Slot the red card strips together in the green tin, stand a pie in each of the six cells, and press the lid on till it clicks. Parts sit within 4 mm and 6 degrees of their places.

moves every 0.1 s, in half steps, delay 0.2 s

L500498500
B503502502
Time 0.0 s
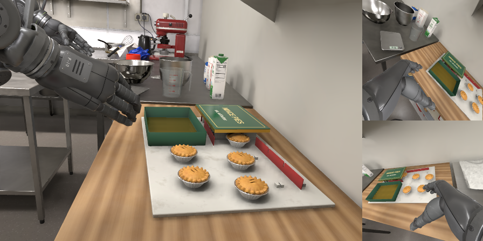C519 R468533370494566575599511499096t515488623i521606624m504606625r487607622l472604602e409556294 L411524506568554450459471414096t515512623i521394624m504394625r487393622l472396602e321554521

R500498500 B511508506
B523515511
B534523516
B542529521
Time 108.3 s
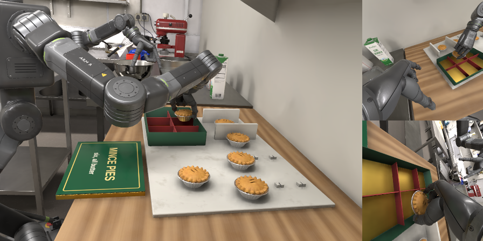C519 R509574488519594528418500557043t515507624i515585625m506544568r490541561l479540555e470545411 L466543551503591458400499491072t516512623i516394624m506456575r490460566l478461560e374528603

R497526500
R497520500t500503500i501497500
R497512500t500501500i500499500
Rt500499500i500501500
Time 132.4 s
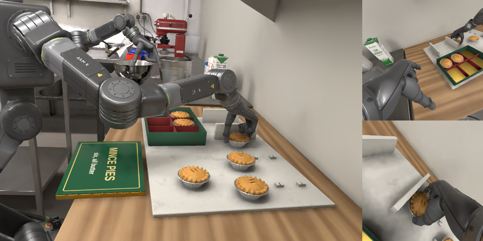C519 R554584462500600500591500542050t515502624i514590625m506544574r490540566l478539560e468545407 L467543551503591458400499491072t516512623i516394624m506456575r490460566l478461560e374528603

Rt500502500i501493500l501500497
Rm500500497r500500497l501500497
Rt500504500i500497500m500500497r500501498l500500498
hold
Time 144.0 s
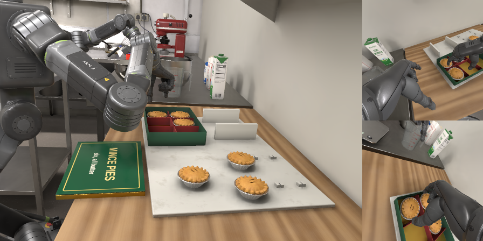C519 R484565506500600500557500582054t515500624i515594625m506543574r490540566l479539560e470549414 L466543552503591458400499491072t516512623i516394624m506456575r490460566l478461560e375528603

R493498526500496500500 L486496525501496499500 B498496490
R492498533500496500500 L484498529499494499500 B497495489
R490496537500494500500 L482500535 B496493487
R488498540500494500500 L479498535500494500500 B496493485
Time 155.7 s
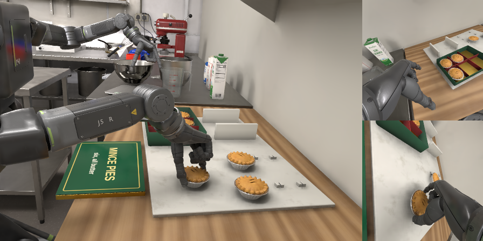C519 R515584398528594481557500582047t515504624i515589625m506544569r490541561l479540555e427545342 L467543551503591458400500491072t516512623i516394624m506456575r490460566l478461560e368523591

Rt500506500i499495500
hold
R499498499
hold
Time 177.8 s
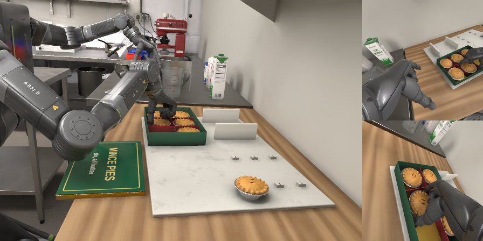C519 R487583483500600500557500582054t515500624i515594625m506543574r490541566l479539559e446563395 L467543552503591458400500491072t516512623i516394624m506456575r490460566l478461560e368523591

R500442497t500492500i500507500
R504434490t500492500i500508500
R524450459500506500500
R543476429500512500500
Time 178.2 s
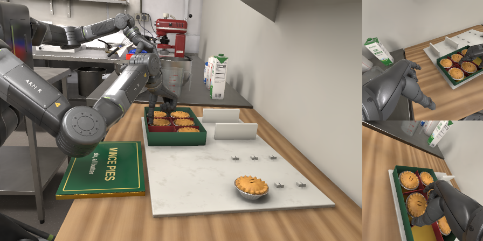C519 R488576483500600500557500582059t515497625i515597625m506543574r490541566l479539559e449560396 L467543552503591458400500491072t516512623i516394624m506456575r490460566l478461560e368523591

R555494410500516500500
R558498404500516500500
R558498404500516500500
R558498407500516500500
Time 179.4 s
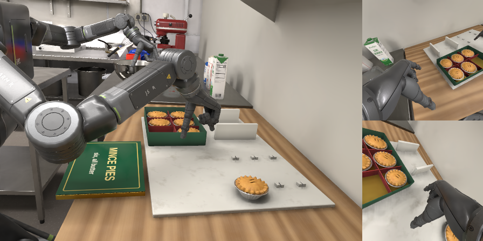C519 R520570432500600500579500562066t515492624i515602625m506543574r490541566l479539559e447550370 L467543552503591458400500491072t516512623i516394624m506456575r490460566l478461560e368523591

R556498405499514499500
R556498408499516499500
R555498410499516499500
R551500417500514500500
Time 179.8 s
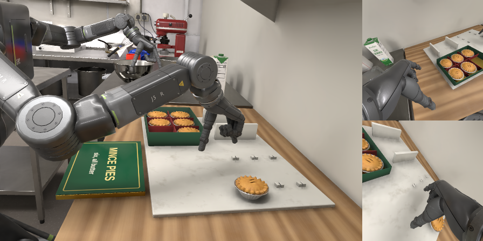C519 R531570415500600501584500554066t515492624i515602625m506543574r490541566l479539559e447547366 L467543552503591458400500491072t516512623i516394624m506456575r490460566l478461560e368523591

R545506430500512500500
R533512446
R522520461499504499500
R514524472
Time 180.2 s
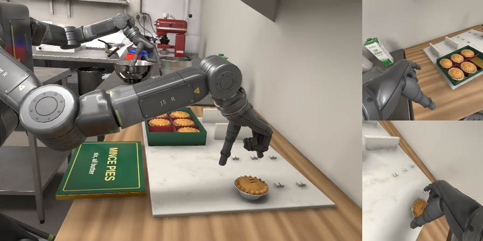C519 R543571395499600501590500544066t515492624i515602625m506543574r490541566l479539559e450542366 L467543551503591458400500491072t516512623i516394624m506456575r490460566l478461560e368523591

R508516485
hold
hold
hold
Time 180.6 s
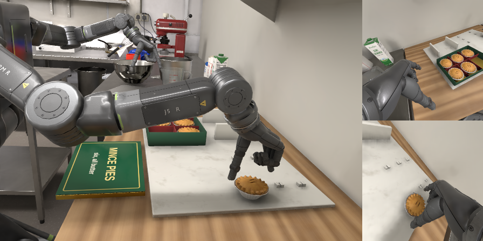C519 R547575389499600500591500542066t515492624i515602625m506543574r490541566l479539559e451541368 L467543551503591458400500491072t516512623i516394624m506456575r490460566l478461560e368523591

hold
R499498499
hold
hold
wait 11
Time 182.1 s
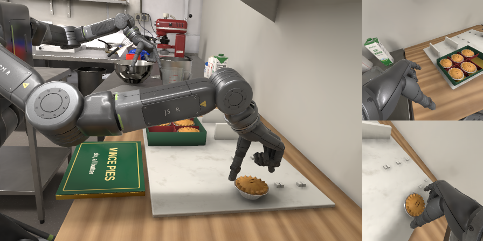C519 R547575389500600500591500542066t515492624i515602625m506543574r490541566l479539559e451541368 L467543551503591458400500491072t516512623i516394624m506456575r490460566l478461560e368523591

hold
R500510500
R501522501
R501528501
R500526500
R499524499
R496522499
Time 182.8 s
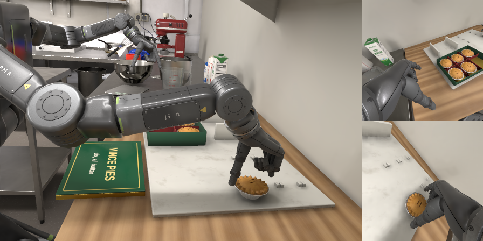C519 R548579389500600500591500542066t515492624i515602625m506543574r490541566l479539559e451542369 L467543551503591458400500491072t516512623i516394624m506456575r490460566l478461560e368523591

R499512499
hold
hold
R497498500t500503500i500497500
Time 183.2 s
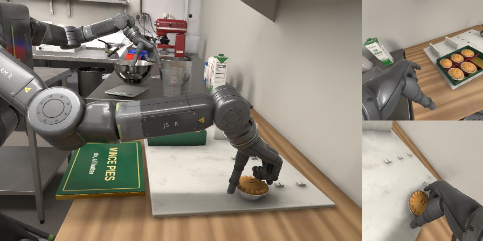C519 R548584389500600500591500542066t515492624i515602625m506543574r490541566l479539559e451544369 L467543551503591458400500491072t516512623i516394624m506456575r490460566l478461560e368523591

Rt500508500i500492500
Rt500512500i500487500
Rt500511500i500487500
Rt500510500i500494500
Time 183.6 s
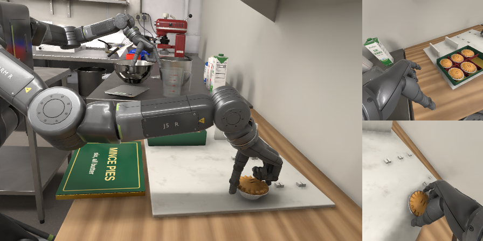C519 R548584389500600500591500542057t515498625i515595625m506543574r490541566l479539559e451544369 L467543552503591458400500491072t516512623i516394624m506456575r490460566l478461560e368523591

Rt500502500
Rt500504501i500495501m500500498r500500498l500500498
Rm500500497r500500497
Rt500506500i500494500m500500497l500500497
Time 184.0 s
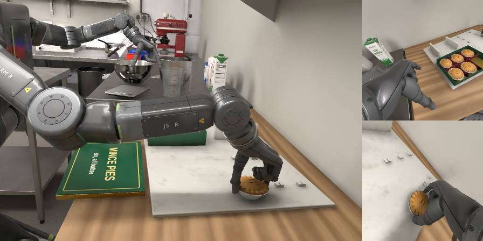C519 R548584389500600500591500542049t515503624i515590625m506543574r490541566l479539559e451544369 L467543551503591458400500491072t516512623i516394624m506456575r490460566l478461560e368523591

Rm500500497r500500497
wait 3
R499496501m500500499r500501499l500501499
R497496503
hold
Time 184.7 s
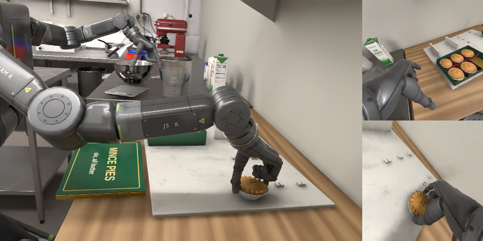C519 R548584389500600500591500542047t515504624i515588625m506543569r490540561l479539556e451544369 L467543551503591458400500491072t516512623i516394624m506456575r490460566l478461560e368523591

hold
hold
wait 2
R499482499
R499464499
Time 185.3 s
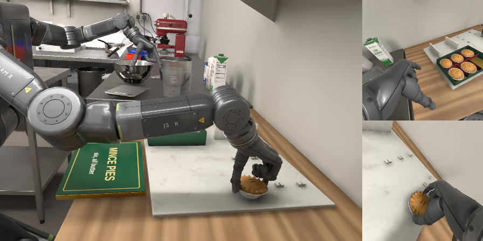C519 R548584390500600500591500542046t515505624i515587625m506543568r490541560l478540555e451544369 L467543551503591458400500491072t516512623i516394624m506456575r490460566l478461560e368523591

R497440500t500505500i501495500
R492430506500498500500
R473438530500492500500
R453458557500486500500
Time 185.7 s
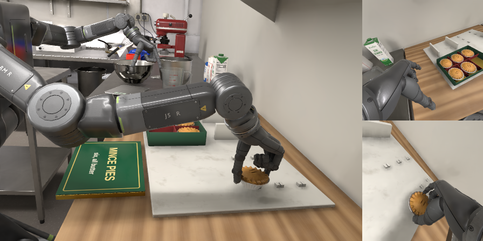C519 R548576390500600500591500542045t515505624i515587625m506543568r490541560l478540555e451542368 L467543551503591458400500491072t516512623i516394624m506456575r490460566l478461560e368523591

R437478575500484500500e479520478
R430490583500482500500
R429498587501480501500
R429500587501480501500
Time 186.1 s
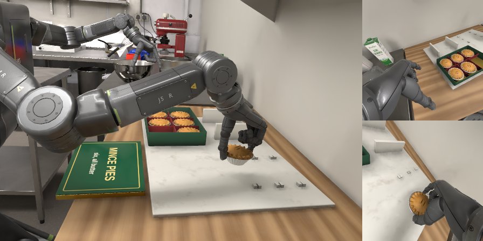C519 R538568402500600500586500551045t515505624i516586625m506543568r490541560l478540555e449543365 L467543552503591458400500491072t516512623i516394624m506456575r490460566l478461560e368523591

R431500585501480501500
R429498587500480500500
R428498586500480500500
R428498586501480501500
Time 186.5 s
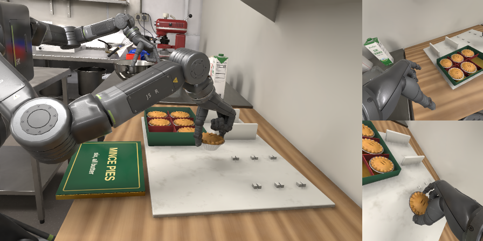C519 R524569420500600500578500563044t515506624i516586625m506543568r490541560l478540555e446548364 L467543552503591458400500491072t516512623i516394624m506456575r490460566l478461560e368523591

R428498586501480501500
R432498584501480501500
R432498584500480500500
R432498581500482500500
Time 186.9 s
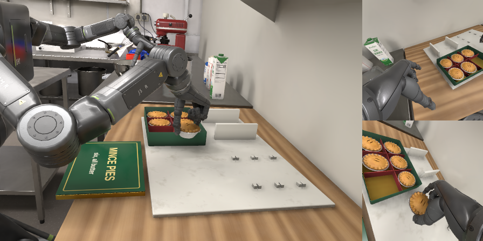C519 R509568439500600500568500573044t515506624i516586625m506543568r490541560l478540555e445552368 L467543552503591458400500491072t516512623i516394624m506456575r490460566l478461560e368523591

R440498572501484501500
R450500558501488501500
R463502544
R470504533t501506500i499495500
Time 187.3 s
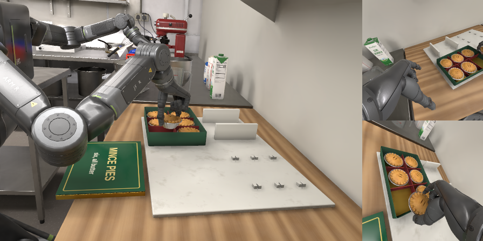C519 R496569455500600500558500581044t515506624i516586625m506543568r490541560l478540555e447555375 L467543552503591458400500491072t516512623i516394624m506456575r490460566l478461560e368523591

R482504516
hold
hold
hold
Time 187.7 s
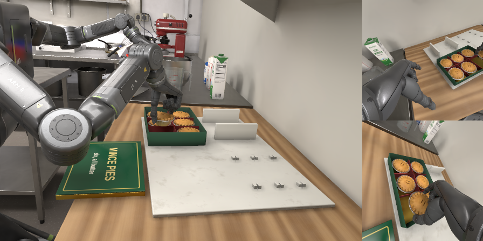C519 R491570461500600500557500582043t516507624i514586625m506543568r490541560l478540555e447557379 L467543552503591458400500491072t516512623i516394624m506456575r490460566l478461560e368523591

hold
hold
R498498496
hold
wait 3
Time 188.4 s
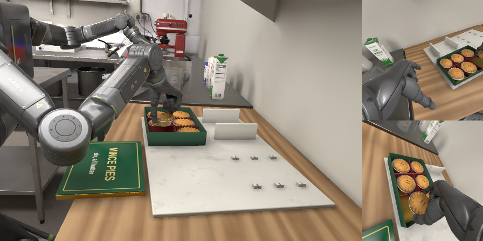C519 R491570461500600500557500582043t516507624i514585625m506543568r490541560l478540555e447557379 L467543552503591458400500491072t516512623i516394624m506456575r490460566l478461560e368523591

hold
Rt499505500i501495500
hold
hold
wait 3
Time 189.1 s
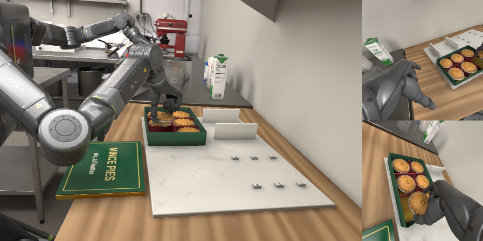C519 R491570461500600500557500582042t515507624i515585625m506543568r490541560l478540555e447557379 L467543552503591458400500491072t516512623i516394624m506456575r490460566l478461560e368523591

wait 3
R500508500
R499520501
R499532501
R499538499
R500538497
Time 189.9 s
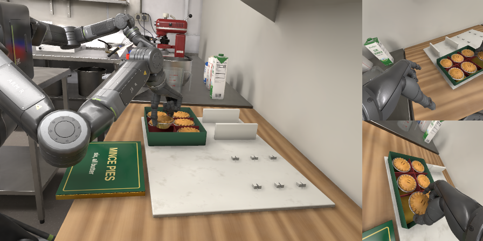C519 R491573461500600500557500582042t515507624i515585625m506543568r490541560l478540555e446558379 L467543552503591458400500491072t516512623i516394624m506456575r490460566l478461560e368523591

R498534496
R499526499
R499522499t501503500i500496500
R499512499t500501500i500499500
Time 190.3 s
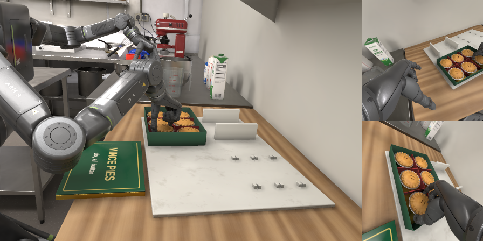C519 R491581461500600500557500582042t515507624i515585625m506543568r490541560l478540555e443561378 L467543552503591458400500491072t516512623i516394624m506456575r490460566l478461560e368523591

Rt500499500i500501500
Rt500499500i500502500
Rt500498500i500502500
Rt500497500i500502500
Rt500494500i500506500m500500501r500500501l500500501
Rt500494500i500506500m500500503r500500502l500499502
Rt500497500m500500504r500499503l501499503
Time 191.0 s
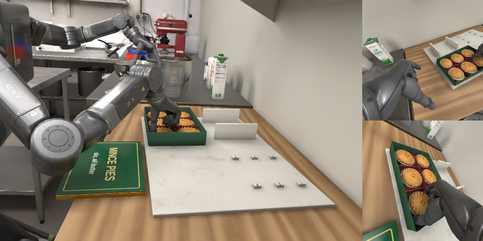C519 R491583461500600500557500582046t515505624i515588625m506543568r490541560l478540555e442562378 L467543552503591458400500491072t516512623i516394624m506456575r490460566l478461560e368523591

Rm500500504r500499503l501499503
Rr500499503
Rr500500502
Rm500500501l500500501
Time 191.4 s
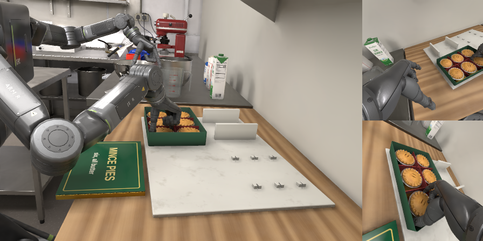C519 R491583461500600500557500582054t515500624i515594625m506543573r490540564l479539558e442562378 L467543552503591458400500491072t516512623i516394624m506456575r490460566l478461560e368523591

Rr500500501
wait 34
R500478497 L494506471
R501458499t500499500i500501500 L489514441500498500500
R500438497t500493500i500507500 L483522414
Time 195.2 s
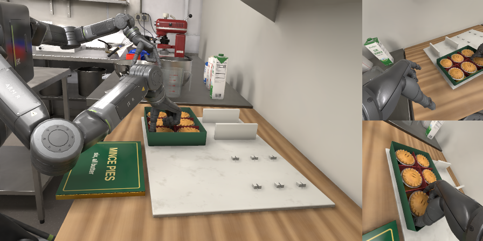C519 R491583461500600500557500582054t515500624i515594625m506543574r490540566l479539560e442562378 L467543551503591458400500491072t516512623i516394624m506456575r490460566l478461560e368523591

R495434487t500488499i500512499 L482526400500496500500
R485452454506510503500 L481528391
R476478419510522507500 L479528389500498500500
R470494397513526509500 L479528389500498500500
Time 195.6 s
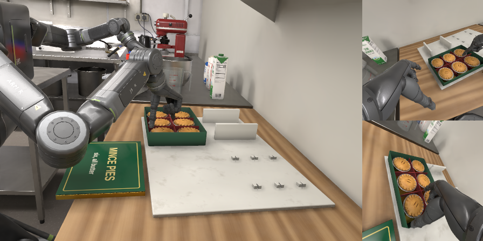C519 R491571460500600501558499582068t515490624i515604624m506543574r490540566l479539560e446558378 L463549534504591458401500489072t516512623i516394624m506456575r490460566l478461560e370525591

R468496393515528511500 L479528389500496500500
R466500391515528511500 L481530391
R466500391513528509500 L481530391500496500500e573538461
R466500391513528509500 L481530393e578538452
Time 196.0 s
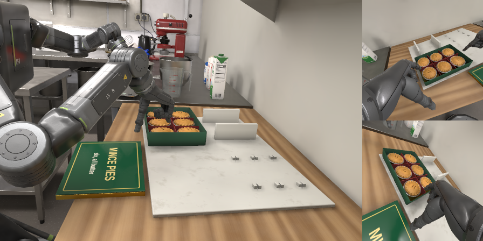C519 R485570440495599511573496568072t515488623i515606624m506543574r490540566l479539560e436558361 L459555511505591458401500487072t516512623i516394624m506456575r490460566l478461560e380531587

R468500393513528509500 L481528396501498499500e578544441
R470500400513526509500 L482528400501498499500e575544435
R472498409512524508500e405470444 L483524406500496500500e569538430
R470500411510526509500e402508474 L481528407e566538425
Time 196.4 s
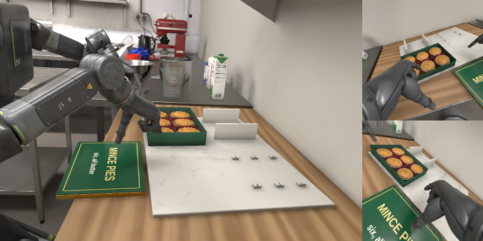C519 R478570417492597523585495552072t515488623i515606624m506543574r490540566l479539560e416552339 L456561488506591458401500485072t516512623i516394624m506456575r490460566l478461560e396540577

R468500401512528511500e395534494 L481530402500498500500
R468502395513528509500 L484532410500498500500
R466504391513528509500 L488534427
R469510407510524509500 L489540450500498500500
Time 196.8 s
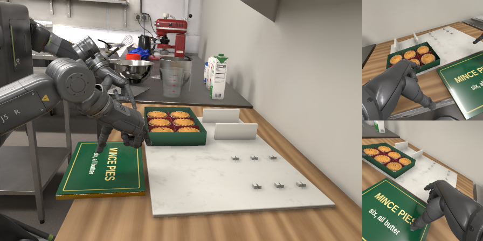C519 R472569398492594533594496534072t515488623i515606624m506543574r490540566l479539560e395551332 L452568468507591458401500483072t516512623i516394624m506456575r490460566l478461560e410548561

R475518426509518508500 L491544468
R483532447505512507500 L495546479
R488542465 L499544483
R492546476 L499532489e497512492
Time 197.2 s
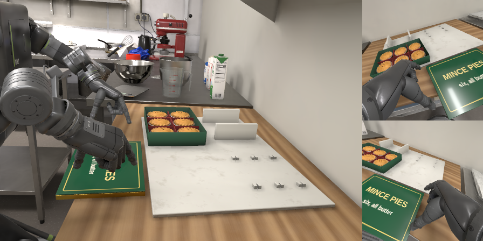C519 R466572380493590542598499519072t515488623i515606624m506543574r490540566l479539560e378559336 L450576458508591459402500482072t516512623i516394624m506456575r490460566l478461560e414556549

R495544482
R497530489 L501502501
hold
R500502503
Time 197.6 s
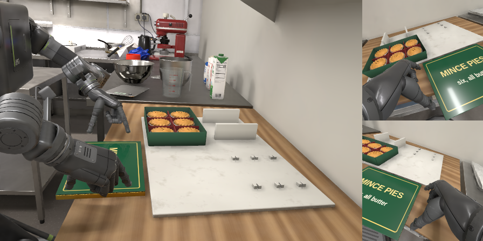C519 R464581374492590542598500518072t515488623i515606624m506543574r490540566l479539560e372562339 L450582455508591459402500482072t516512623i516394624m506456575r490460566l478461560e413559548

hold
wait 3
R502498504
R503498506
L503498503
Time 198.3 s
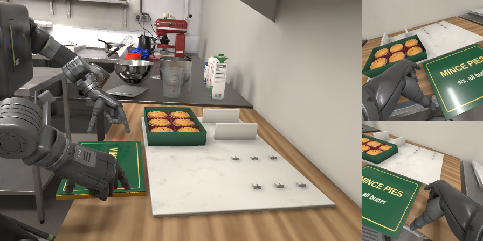C519 R464582374492590542598500518072t515488623i515606624m506543574r490540566l479539560e371562339 L450582455508591459402500482072t516512623i516394624m506456575r490460566l478461560e413559548

hold
R500498503 L500498503
hold
hold
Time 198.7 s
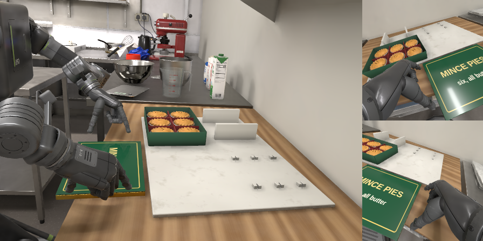C519 R464582375492590542598500518072t515488623i515606624m506543574r490540566l479539560e371562339 L450582455508591459402500482072t516512623i516394624m506456575r490460566l478461560e413558548

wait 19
R500502503 L501502501
R502516504 L500518503
R500532506 L502534504
R499538507 L502542504
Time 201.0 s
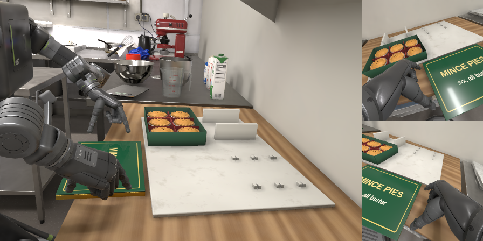C519 R464582375492590542598500518072t515488623i515606624m506543574r490540566l479539560e371562339 L450582455508591459402500482072t516512623i516394624m506456575r490460566l478461560e412559548

R499534507 L503538500
R500522508499500499500 L500524494
R499508513 L502506491
R499500516 L502498489
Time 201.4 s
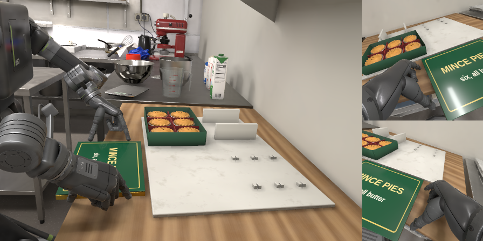C519 R464589376492590542598500518072t515488623i515606624m506543574r490540566l479539560e370565342 L450590455507591459402500482072t516512623i516394624m506456575r490460566l478461560e409562548

R498498514 L504500490
R498498514 L504500490
R498500514t501501500 L504498490e511496488
R499500510
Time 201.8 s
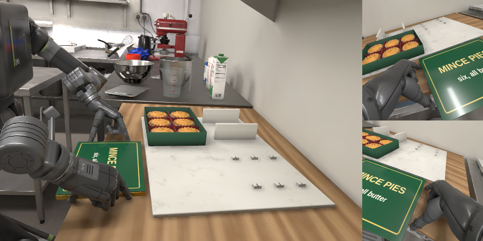C519 R464590378493591542598500518072t515487623i515606624m506543574r490540566l479539560e369565342 L450591453508591459402500482072t516512623i516394624m506456575r490460566l478461560e410563546

Ri501500500
L500500497
Rt503501501i502499501 Lt503500500
hold
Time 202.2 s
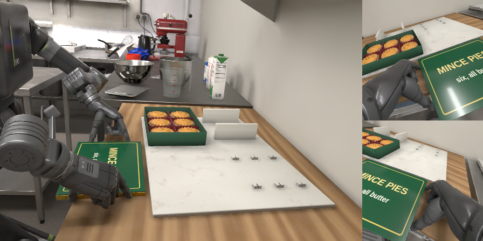C519 R464591379493591541598500518073t513487622i514606623m506543574r490540566l479539560e369565342 L451590452508591459402500482072t513512623i514394623m506456575r490460566l478461560e411562545

Rt504502501i503499501 Lt504500500
hold
Rt504502501 Lt505500500i502501500
R499496507t504502501 L500496500
R499476507t505502501i503500501 L500476500
